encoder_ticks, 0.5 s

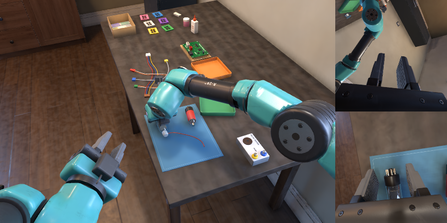R joints -16 84 30 136 -44 42, 887 86 34, 57 -6 -82, -10 -99 0, 54. L joints 21 21 114 104 52 -16, 599 286 286, 81 -58 -12, 48 53 70, 26. Camera 222 302 708, 68 -26 -69, -39 -92 -4
1863,3000,2386,3598,1543,2522,54,2289,2292,3343,3234,2634,1868,26

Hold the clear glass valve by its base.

1866,3010,2377,3597,1546,2521,54,2289,2292,3343,3234,2634,1868,26
